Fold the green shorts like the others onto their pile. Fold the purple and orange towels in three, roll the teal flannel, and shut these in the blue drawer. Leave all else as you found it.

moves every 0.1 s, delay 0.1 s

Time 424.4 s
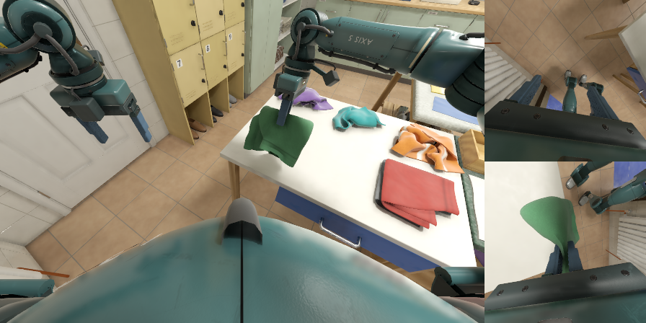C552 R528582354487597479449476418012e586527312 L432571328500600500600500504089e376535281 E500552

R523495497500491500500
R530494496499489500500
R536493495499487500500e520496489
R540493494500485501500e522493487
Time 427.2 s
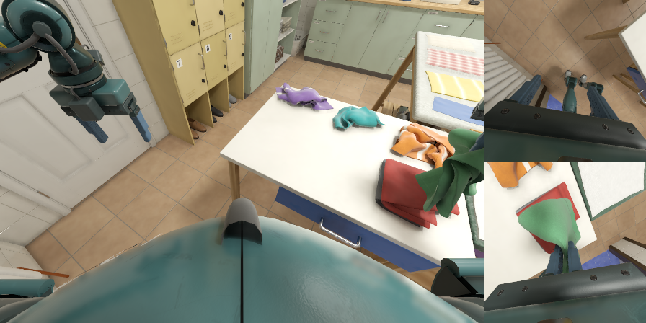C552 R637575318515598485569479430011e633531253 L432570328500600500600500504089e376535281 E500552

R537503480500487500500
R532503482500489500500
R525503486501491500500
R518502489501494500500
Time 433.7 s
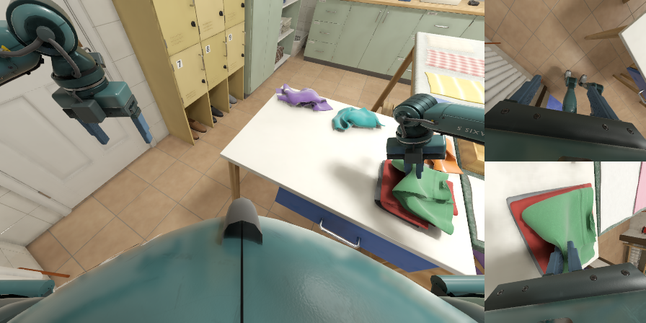C552 R627609326546584471571445456010e625536277 L432572328500600500600500504089e376535281 E500552

R494506504499499498500
R496504503
R498502502
hold
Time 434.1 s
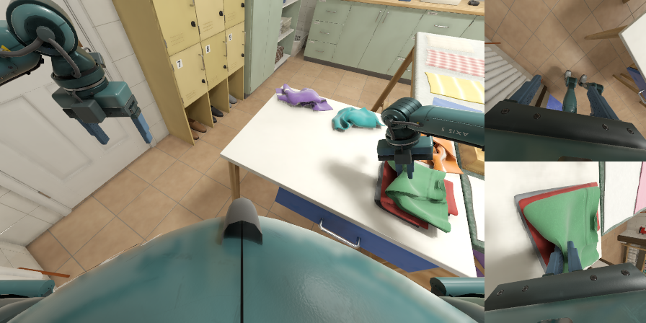C552 R624612328548582470570443457010e623538281 L432572328500600500600500504089e376535281 E500552

hold
hold
R498500501501500502540
R497500501503500504540
R496499502505500508540
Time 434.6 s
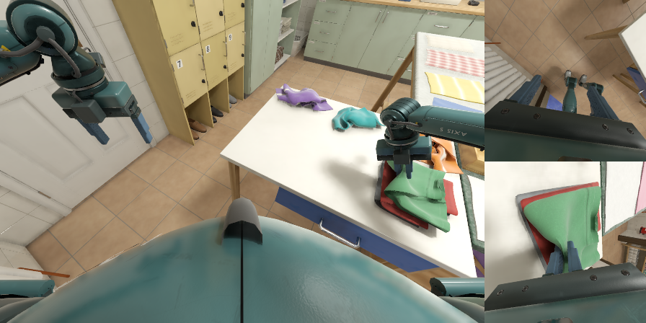C552 R624612328547583471571444456012e623538281 L432572328500600500600500504089e376535281 E500552

R495498503506501510538
R494498505507501512500
R493499505508500513500
R493499504508500513500
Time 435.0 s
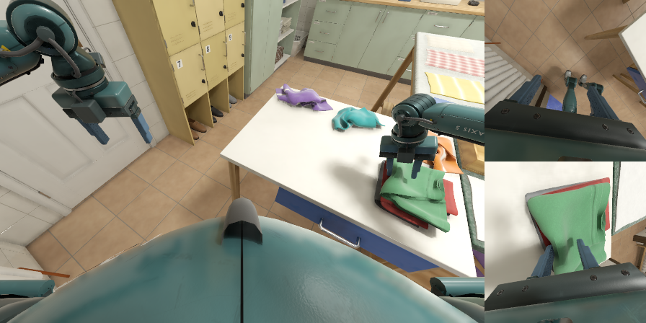C552 R621611330535591477577458452049e625537276 L432572328500600500600500504089e376535281 E500552

R493499504507500512500
R495499503506500509500
R497499503504500506500
R498499501502500503500
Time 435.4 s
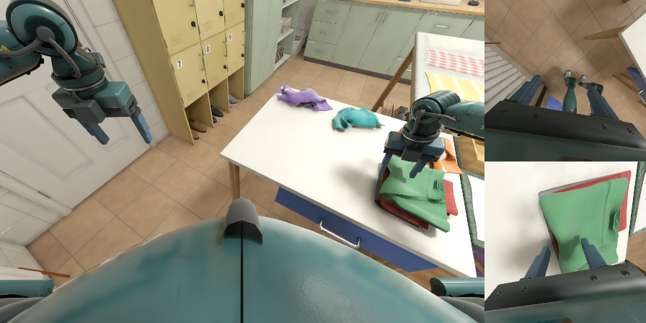C552 R619611331520597487582476449060e628537270 L432572328500600500600500504089e376535281 E500552

hold
R500500500
hold
R500499500500500501500
R499494500501500502500
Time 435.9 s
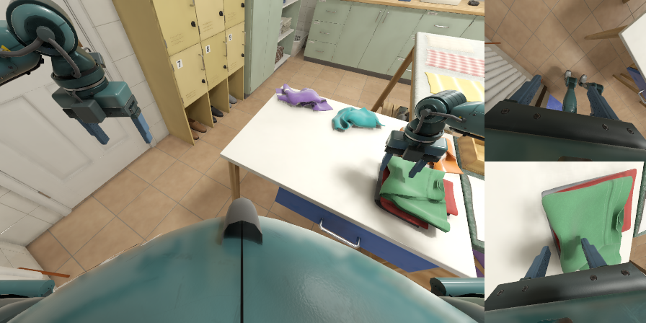C552 R618611332517598489583479448060e628537269 L432572328500600500600500504089e376535281 E500552

R499488500502500503500
R497480500504500505500
R495475500505500507500
R492473501504500506500
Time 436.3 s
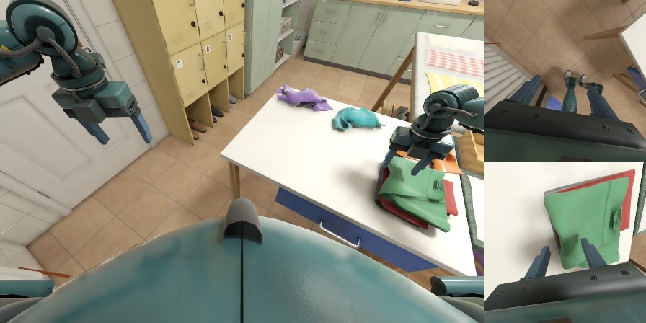C552 R618606332513599492584485448060e629536266 L432572328500600500600500504089e376535281 E500552

R488473502503500505500
R482474504502500504500
R477475506502500504500
R473479508502500504500
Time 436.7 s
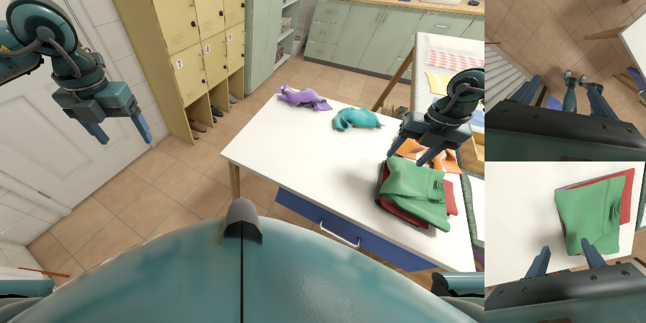C552 R613595333505600497585494447060e630534263 L432572328500600500600500504089e376535281 E500552

R472483508501500503500
R475488507501500502500e495494511
R482492506501500502500
R490496504
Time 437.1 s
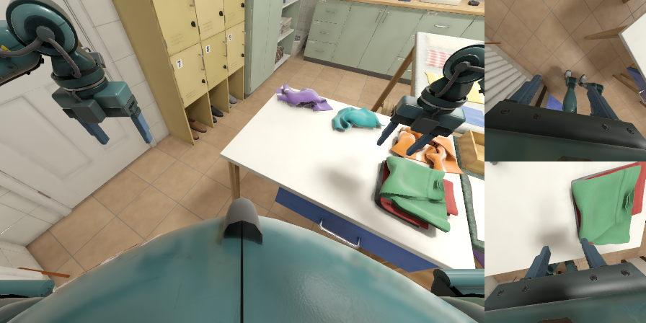C552 R602587336501600499585499447060e629532267 L432571328500600500600500504089e376535281 E500552

hold
hold
hold
B501500499
B508503490
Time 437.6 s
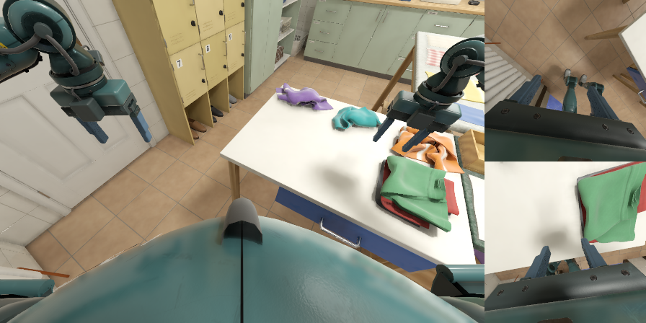C552 R599586337500600500585500447060e629531269 L432571328500600500600500504089e376535281 E500552

B521509474
B535515456
R499501502 B547519442
B553521435
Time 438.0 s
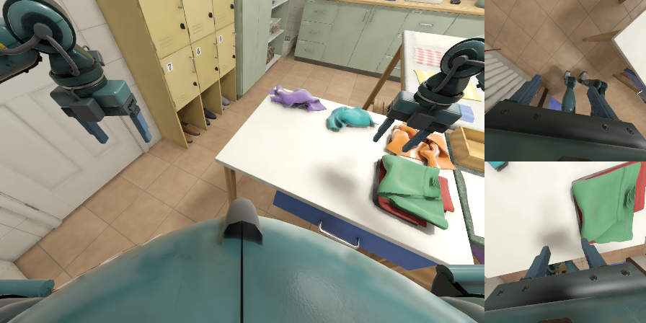C551 R599586337500600500585500447060e628531269 L432570328500600501600500504089e376535282 E500552

B554521434
B548519440
B538515452
B524510469
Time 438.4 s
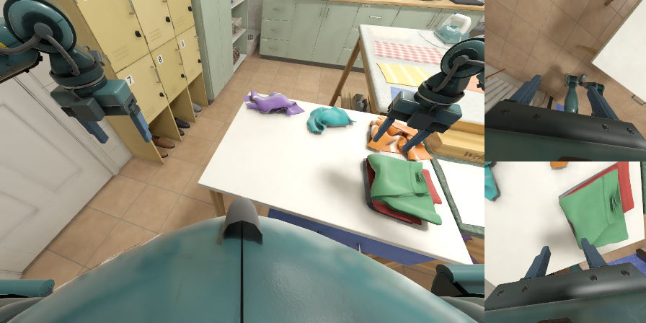C552 R599586337500600500585500447060e629531268 L432571328500600500600500504089e376535281 E500552

B510504487
hold
B499499500
B501501498
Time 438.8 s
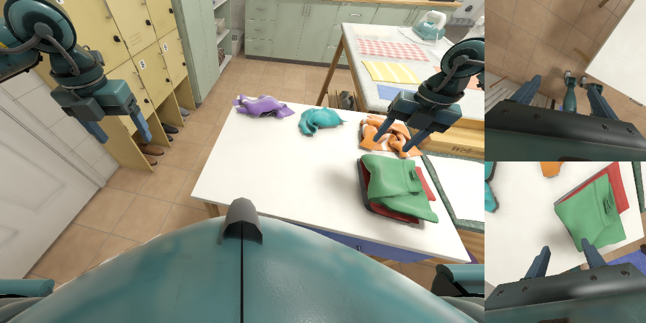C552 R599586337500600500585500447060e629531268 L432571328500600500600500504089e376535281 E500552

B504502496
B505502495
B505502493
B506503492
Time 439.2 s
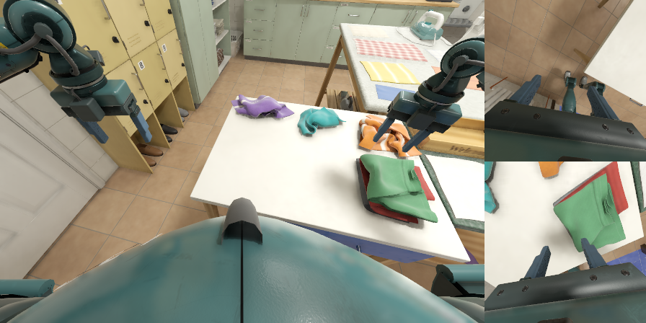C552 R599586337500600500585500447060e629531268 L432571328500600500600500504089e376535281 E500552

B507503492
B507503491
B508503490
B508504490
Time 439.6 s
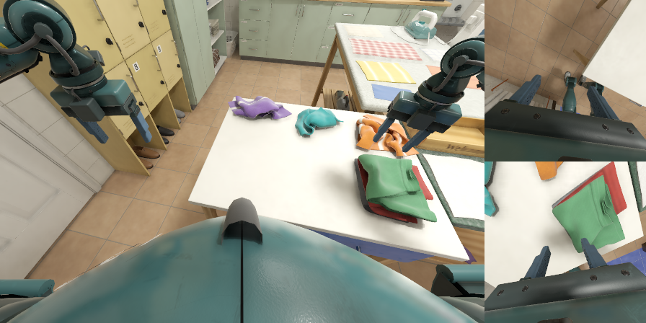C552 R599586337500600500585500447060e629531268 L432571328500600500600500504089e376535281 E500552

B509504489
B509504489
B510504488
B510505488
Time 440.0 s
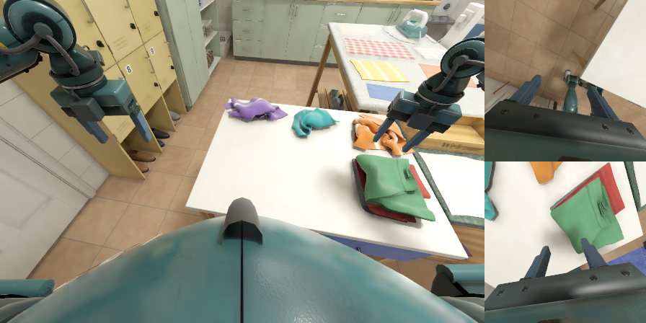C552 R599586337500600500585500447060e629531268 L432571328500600500600500504089e376535281 E500552

B510505487
B510505487
B510504487
B510504487
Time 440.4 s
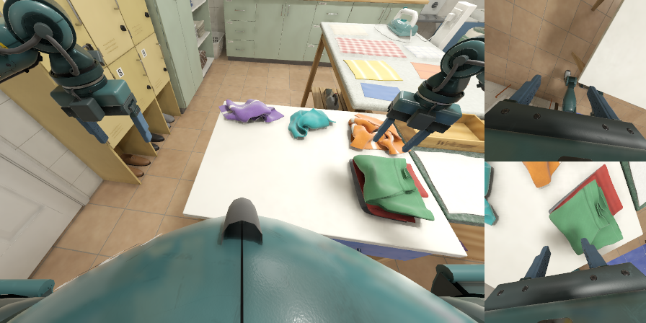C552 R599586337500600500585500447060e629531268 L432571328500600500600500504089e376535281 E500552

B510504487
B510505487
B510505487
B510504488
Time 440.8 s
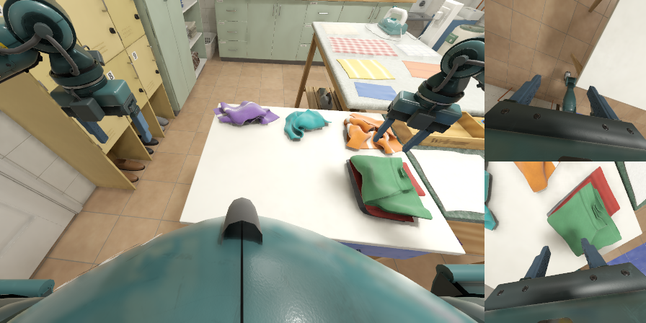C552 R599586337500600500585500447060e629531268 L432571328500600500600500504089e376535281 E500552

B509504489
B508504489
B508504490
B508503491
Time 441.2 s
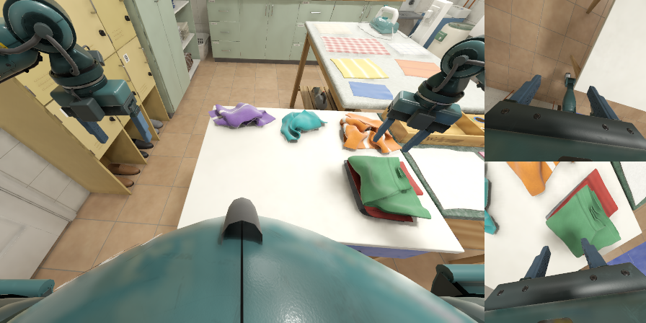C552 R599586337500600500585500447060e628531268 L432571328500600500600500504089e376535281 E500552

B507503492
B506502492
B505502493
B504502494
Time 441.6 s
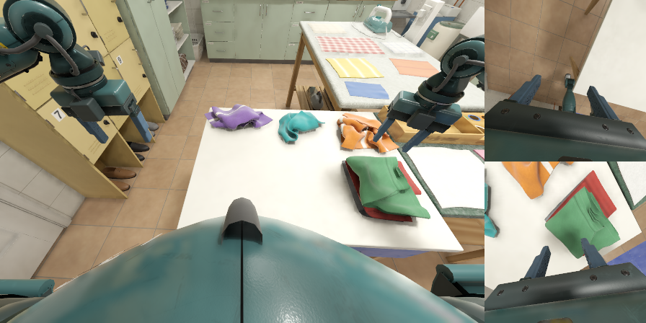C552 R599586337500600500585500447060e629531268 L432571328500600500600500504089e376535281 E500552

B504502495
B503501496
hold
B501501499
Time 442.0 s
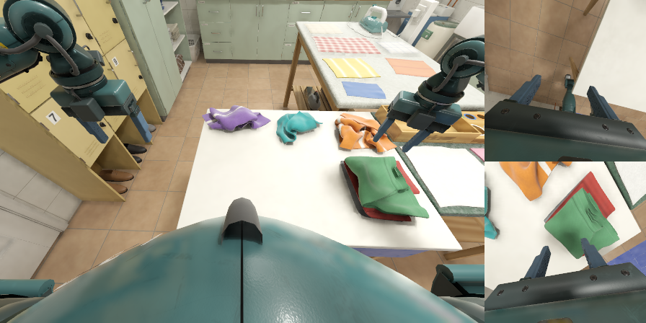C552 R599586337500600500585500447060e629531268 L432571328500600500600500504089e376535281 E500552

hold
hold
hold
hold
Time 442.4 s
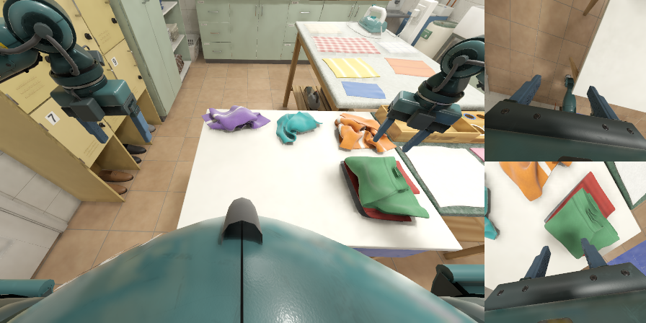C552 R599586337500600500585500447060e629531268 L432571328500600500600500504089e376535281 E500552

hold
hold
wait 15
R494500505501498500490
R486500512502496499500
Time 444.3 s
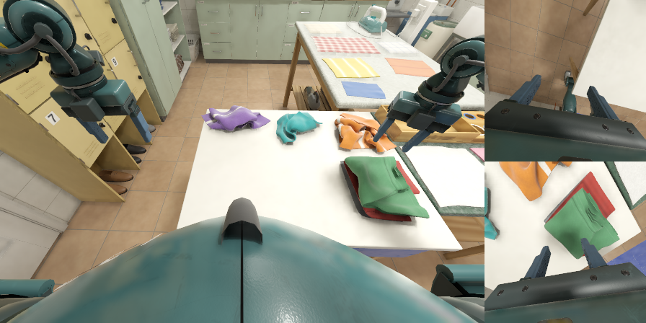C552 R599586337500600500585500447060e629531268 L432571328500600500600500504089e376535281 E500552

R477500519504494498500
R472501524505493498500
R467501529507491498500
R465502532507490498500
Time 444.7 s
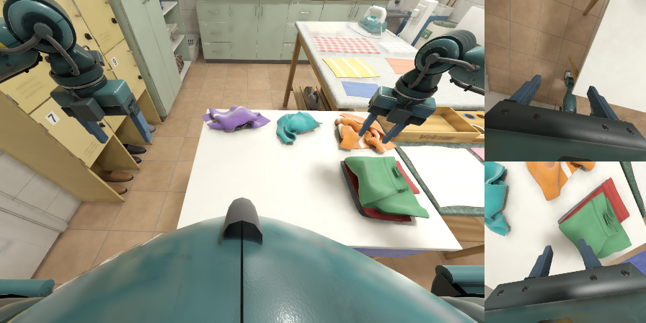C552 R589586345502600506589501455050e625530276 L432571328500600500600500504089e376535281 E500552

R463503533507489498500
R464503532507489498500
R465503532508489498500
R466504532508489498500e477498526
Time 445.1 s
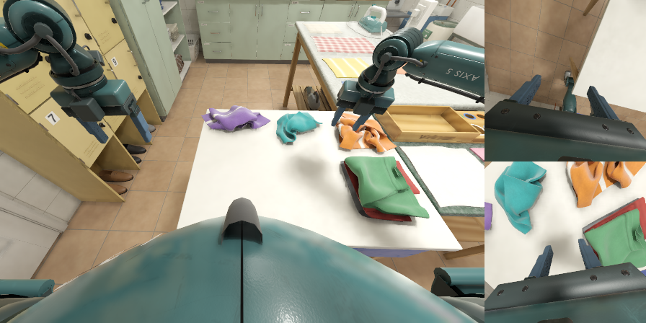C552 R575587359503599516595502470050e617530288 L432571328500600500600500504089e376535281 E500552

R466504531508489498500
R467504531508489498500
R468505531508489498500
R469506531508490498500
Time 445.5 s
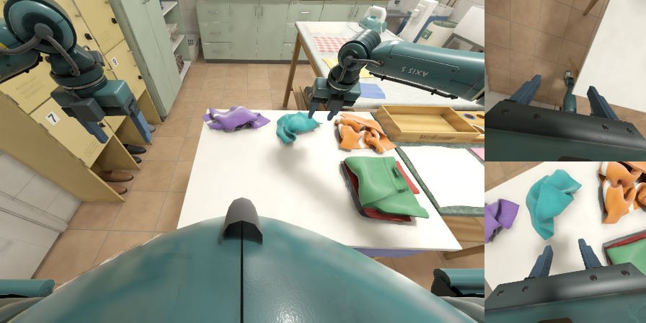C552 R561589372502596527599501486050e607530299 L432571328500600500600500504089e376535281 E500552

R470507530508492498500
R471509530508495499500
R472512531509497499500
R473517530510499499500
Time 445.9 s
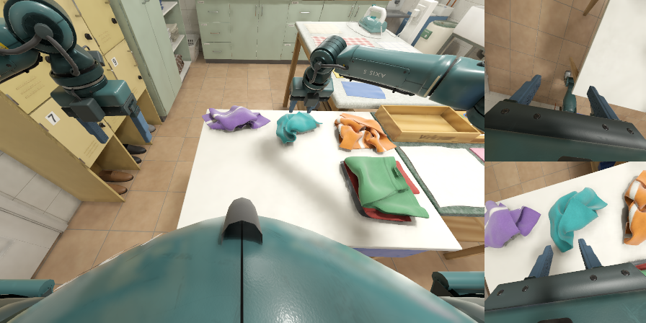C552 R548592385501593538600500496050e596532307 L432571328500600500600500504089e376535281 E500552

R474522530510500500500
R475525530510501500500
R476528530510501500500
R476531528510500500500
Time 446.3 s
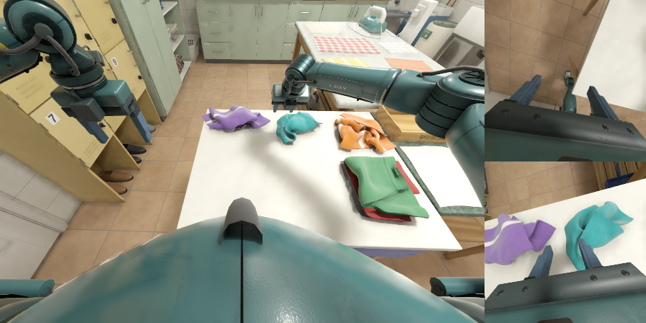C552 R537601398502587550600500497050e584538313 L432571328500600500600500504089e376535281 E500552

R479531526510500500500
R482528523509501500500
R487522518507501500500
R491517513505500500500
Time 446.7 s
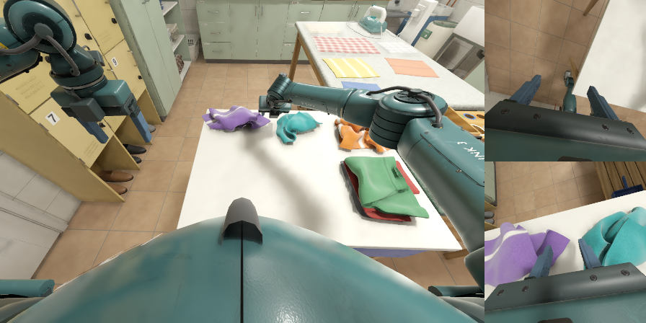C552 R528613408502580560600500497050e569547316 L432571328500600500600500504089e376535281 E500552

R496509507
hold
hold
hold
hold
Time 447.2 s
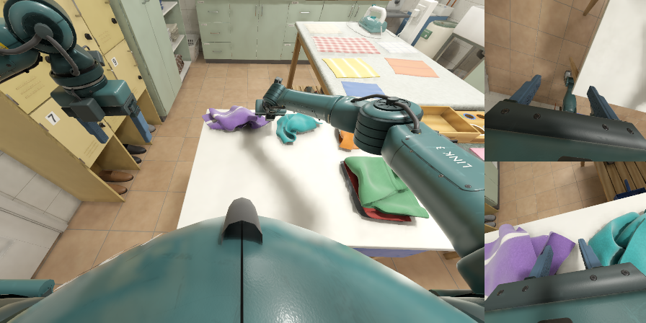C552 R526617410502578563600500497050e563551316 L432571328500600500600500504089e376535281 E500552

R500504504500500501500
R500509507500500503500
R500512508500501504500
R501510507501501504500
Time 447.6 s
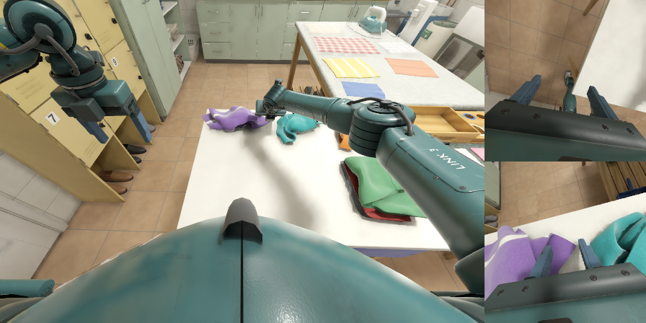C552 R527619412500578563600503497050e561552316 L432571328500600500600500504089e376535281 E500552

R500505505501500503500
hold
hold
hold
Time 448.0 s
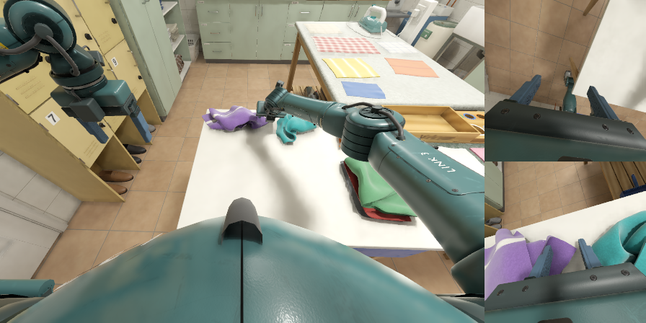C552 R527621414498577563600506496050e558555315 L432571328500600500600500504089e376535281 E500552

R500501500
R500503500
R500505499
R500505500
R500505500
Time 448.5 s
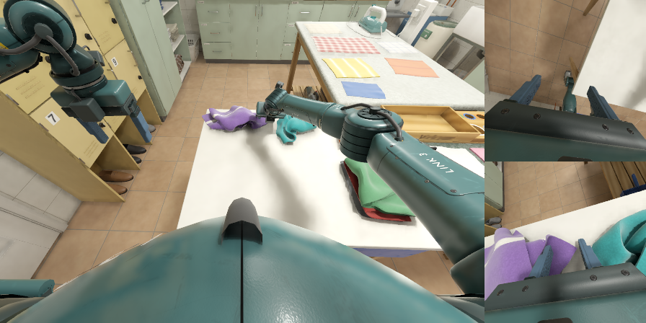C552 R527622414498577563600506496050e558555315 L432571328500600500600500504089e376535281 E500552

R500505500
R500505500
R500504500
R499504499
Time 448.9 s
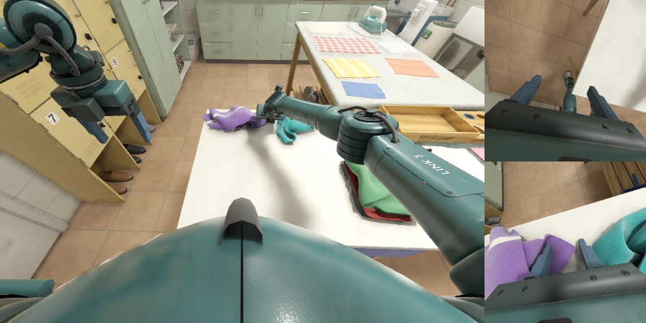C552 R527624414498577563600506496050e556556315 L432571328500600500600500504089e376535281 E500552

R500505499499500500500
R500500500500500500500
hold
hold
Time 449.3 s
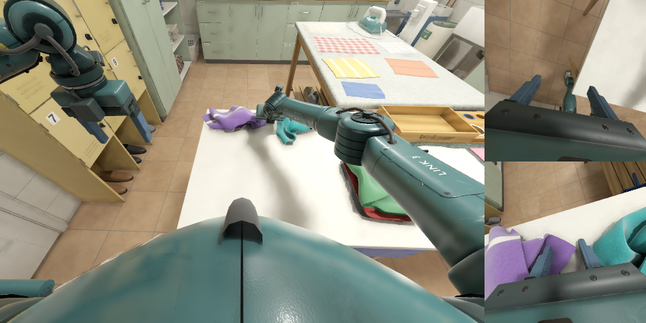C552 R527625414498577563600506496050e556557315 L432571328500600500600500504089e376535282 E500552

R500500499499500500500
hold
hold
R499501500500500500490
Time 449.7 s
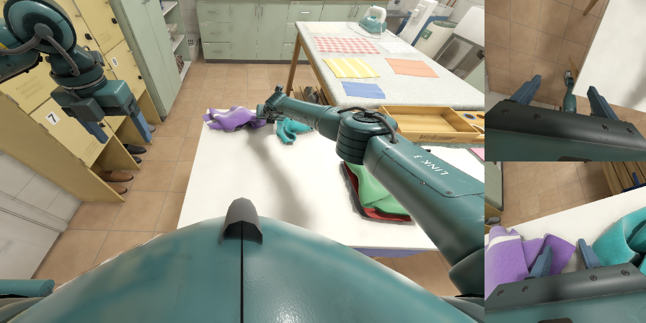C552 R527624414498578563600506496050e556556315 L432571328500600500600500504089e376535281 E500552

R497501500
R495501500500500501500
hold
hold
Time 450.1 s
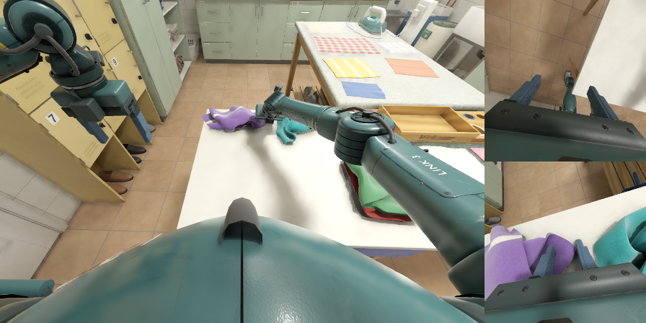C552 R526624414497578563600507496040e555557315 L432571328500600500600500504089e376535281 E500552

hold
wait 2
R498500500500499500490
R496501500500499502490
R495502501500500502490
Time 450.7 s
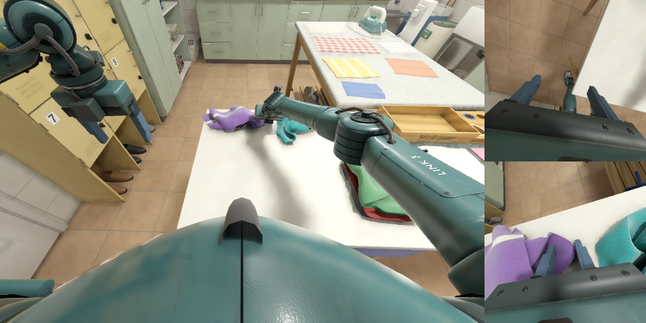C552 R525624414496577563600507497032e555557315 L432571328500600500600500504089e376535281 E500552

hold
hold
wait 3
R498501500499500501490
R495502500
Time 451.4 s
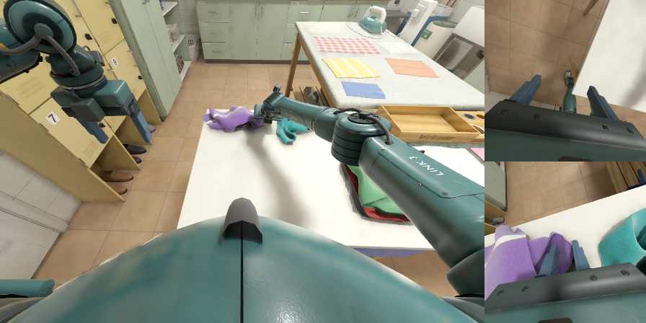C552 R524625414495577563600509497027e554557315 L432571328500600500600500504089e376535281 E500552

R494502500500500502500
R498502500500500501497
R500502500500500500492
hold
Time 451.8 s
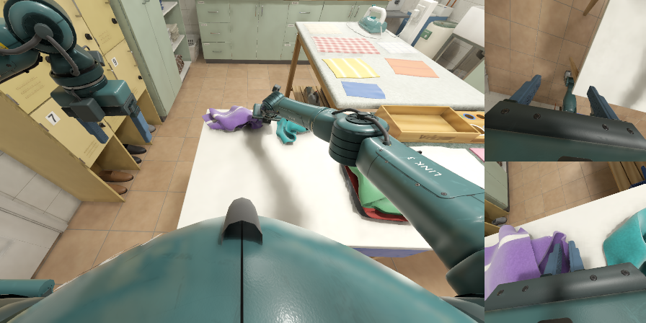C552 R522624414493577563599511497015e553557315 L432571328500600500600500504089e376535281 E500552

R501502499500500500508
hold
hold
R499502500
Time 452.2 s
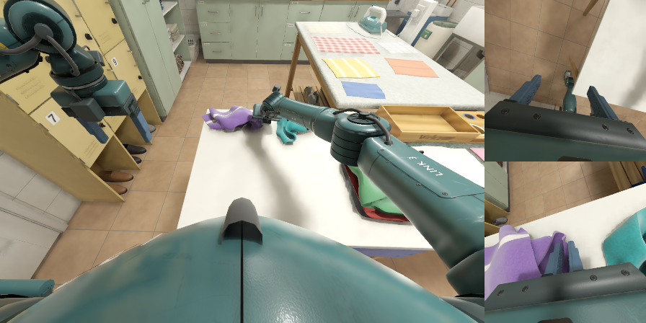C552 R522624414493577563599511497016e554557315 L432571328500600500600500504089e376535281 E500552

hold
hold
hold
R498502500499500500492
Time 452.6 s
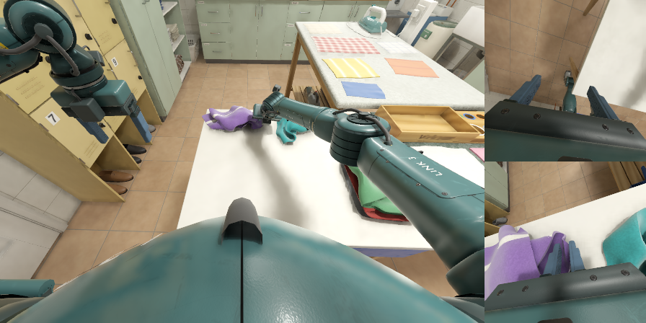C552 R522625414493577563599511497016e554557315 L432571328500600500600500504089e376535281 E500552

R496502500499500500492
R497502500500500500495
hold
hold
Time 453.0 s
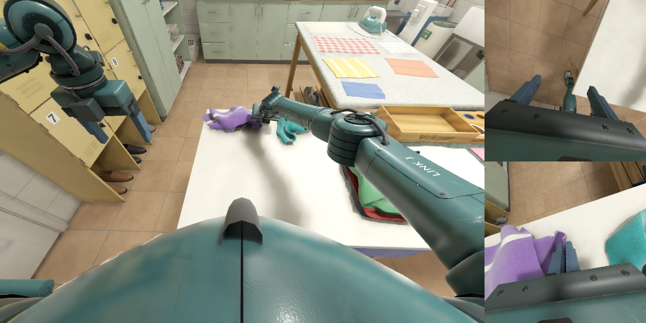C552 R521624414493577563599512497005e552557315 L432571328500600500600500504089e376535281 E500552

hold
hold
R500503500499500500490
hold
hold
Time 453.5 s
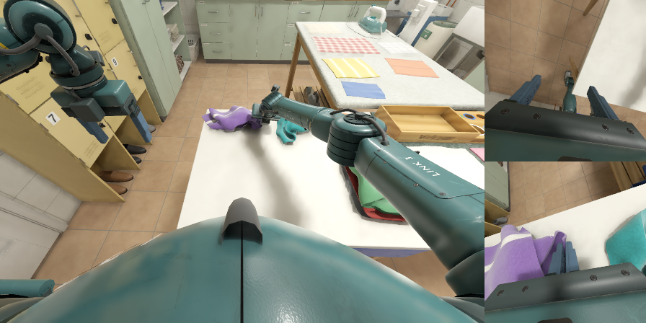C552 R521624415493577563599512497005e552557315 L432571328500600500600500504089e376535282 E500552

R500503499500500500500
hold
hold
hold
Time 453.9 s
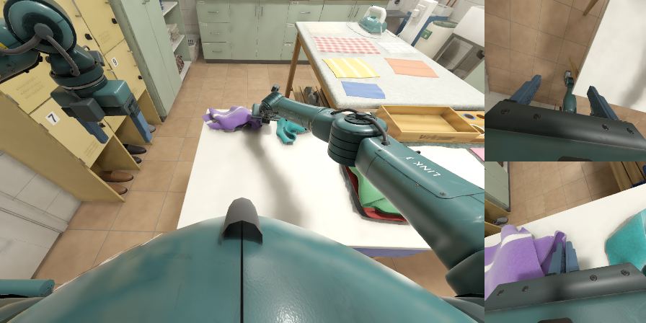C552 R521624414493577563599512497005e552557315 L432571328500600500600500504089e376535281 E500552

R500495498500500499500
R499488496500500497500
R499477494500500496500
R498469491500500495500
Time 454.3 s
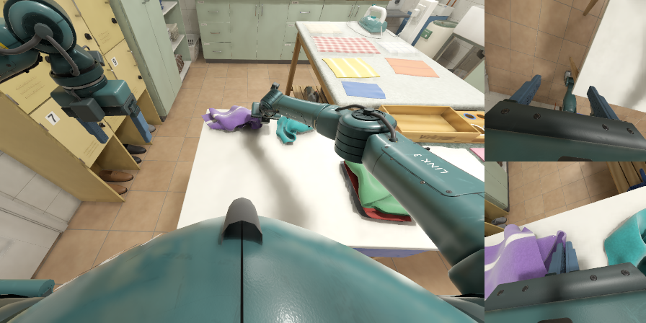C552 R521621413495577563600509497005e555555315 L432571328500600500600500504089e376535281 E500552

R499462488501500493500
R498461486501500493500
R497460485502499495500
R496459484504498498500
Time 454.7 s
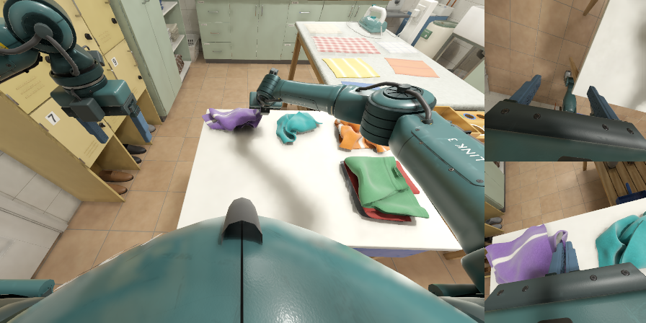C552 R520606408501576565600501497005e564545317 L432571328500600500600500504089e376535281 E500552

R496460483505498499500
R495460483506498500500
R494461482506498500500
R494461480505498500500
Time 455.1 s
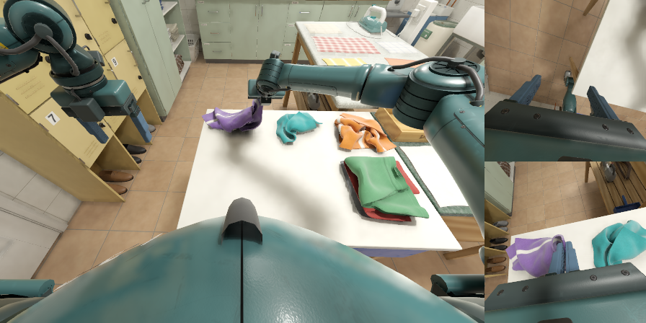C552 R518589401500571571600501500005e573535316 L432571328500600500600500504089e376535281 E500552

R495461479505498500500
R495461479505497500500
R495462478505497499500
R496462478505498499500
